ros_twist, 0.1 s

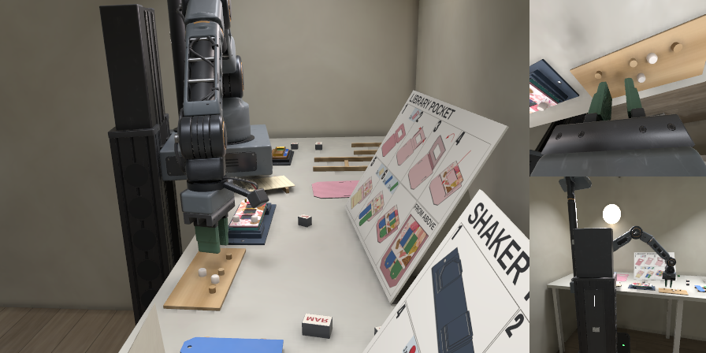R 49 -525 52, 1 1 -100, -38 -92 -1, 24. Base. Camera 120 -1320 401, 3 96 -28, 100 -5 -5

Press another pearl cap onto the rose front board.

twist: {linear: {x: -0.052, y: -0.084, z: -0.047}, angular: {x: -0.01, y: 0.02, z: 0.03}}
gripper: {position: 0.024}
cmd_vel: {linear: {x: 0.000, y: 0.000}, angular: {z: 0.00}}
